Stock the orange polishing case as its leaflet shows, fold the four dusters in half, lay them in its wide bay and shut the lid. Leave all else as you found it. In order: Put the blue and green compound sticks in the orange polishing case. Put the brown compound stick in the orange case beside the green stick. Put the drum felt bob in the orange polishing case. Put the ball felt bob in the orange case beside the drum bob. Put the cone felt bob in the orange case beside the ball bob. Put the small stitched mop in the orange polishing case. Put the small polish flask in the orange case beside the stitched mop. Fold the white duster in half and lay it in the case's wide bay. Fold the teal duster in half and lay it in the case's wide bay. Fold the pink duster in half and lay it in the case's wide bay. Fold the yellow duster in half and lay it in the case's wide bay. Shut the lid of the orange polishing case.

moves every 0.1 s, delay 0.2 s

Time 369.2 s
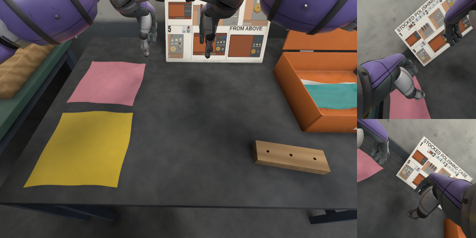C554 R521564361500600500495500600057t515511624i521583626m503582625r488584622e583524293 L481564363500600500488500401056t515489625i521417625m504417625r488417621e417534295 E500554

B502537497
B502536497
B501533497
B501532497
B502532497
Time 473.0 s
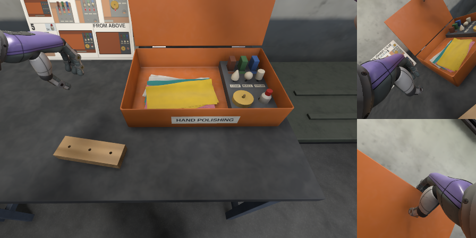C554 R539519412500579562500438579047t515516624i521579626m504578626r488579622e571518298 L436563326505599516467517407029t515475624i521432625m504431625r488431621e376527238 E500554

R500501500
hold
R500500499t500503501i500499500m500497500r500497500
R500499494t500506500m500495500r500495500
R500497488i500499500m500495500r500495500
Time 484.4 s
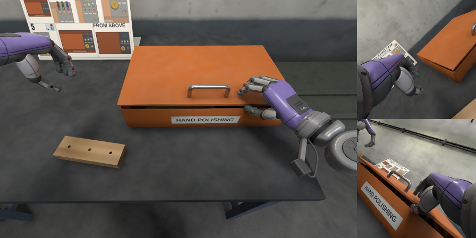C554 R546580322464569563466428560029t514527623i521570626m504571626r488571622e626537233 L434563325506599516467517407029t515475624i521432625m504431625r488431621e375526236 E500554

R500504499t502485502
Rt502484502
R500505499t503482502
R499506499t503481502
Rt503480502
R499507498t503479502
Rt503478502
R499508499t503476502
R499508499t503475502
R499509499t504474502
Rt504472502
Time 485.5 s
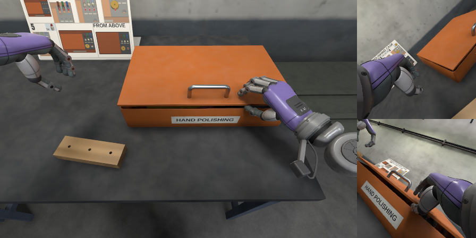C554 R546580322464568563466427559027t515529623i521570626m504571626r488571622e626538233 L434563325506599516467517407029t515475624i521432625m504431625r488431621e375526237 E500554

R499510498t504471502
Rt504469502
Rt504467502
Rt504466502
Rt505464501
Rt505463500
Rt505462500
R499509500t505461500
R498508500t505461500
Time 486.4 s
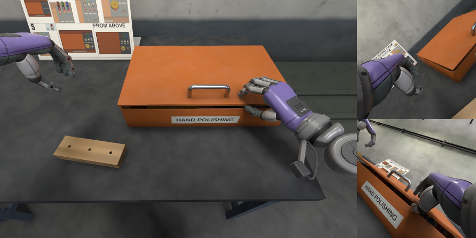C554 R546580322464568564466427559026t515529623i521570626m504571626r488571622e626538233 L434563325506599516467517407029t515475624i521432625m504431625r488431621e375526237 E500554

R498506501t506462499
R498505501
R499504501t506466499
R499503500t505469499
R499502500t504473499
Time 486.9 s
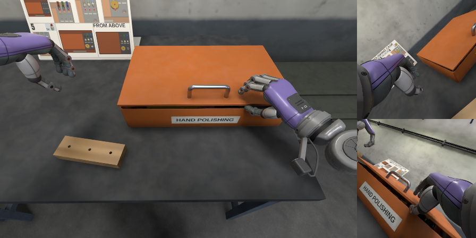C554 R546579323464569563466427559034t517522624i521570626m504571626r488571622e626537233 L434563325506599516467517407029t515475624i521432625m504431625r488431621e375526236 E500554

R499503501t501482499
R500498502t495515501
R500498500t494523501
Rt496520500
Rt499511499
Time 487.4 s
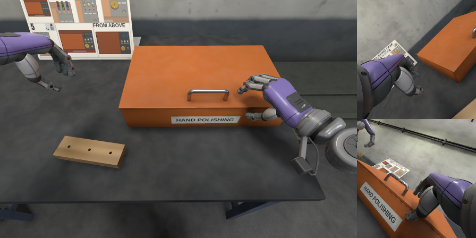C554 R546579322464569562465428560044t516511625i521570626m504571626r488571622e626537233 L434563325506599516467517407029t515475624i521432625m504431625r488431621e375526236 E500554

Rt499505499i500505500m500505500r500505500 Lt500502500i500498500m500498500r500498500
R500500500t498498499i500511500m500510500r500510500 Lt500507500i500492500m500493500r500492500
R501500498t498491499i500515500m500515500r500514500 Lt500512500i500487500m500488500r500487500
R502499495t498483499i500516500m500516500r500516500 Lt500516500i500484500m500484500r500485500
R503498492t499481500i500517500m500517500r500517500 Lt500518500i500483500m500483500r500483500
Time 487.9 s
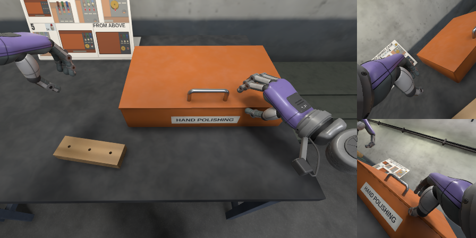C554 R546579322464569562465428560053t515513624i521581626m504581626r488581622e626537233 L434563325506599516467517407043t515482624i521424626m504424625r488423621e375526236 E500554

R504495491t501482500i499515500m500517500r500516500 Lt500518500i500483500m500483500r500484500
R505492491t501487499i499510499m500514499r500514500 Lt500517499i500483499m500483500r500484500
R506488492i500507498 Lt500513498i500488498m500487499r500486500
R506484494
R506482497 Lm500497500
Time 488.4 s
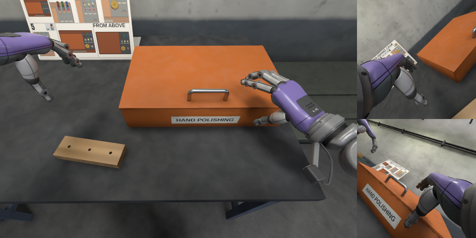C554 R549575317464569563466428560096t515488623i521603625m504605625r487605622e627530229 L434563325506599516467517407096t515509624i522396625m504397626r488397622e375526236 E500554

R506482498r500501500
R505485499
R503489500
R501494501
hold
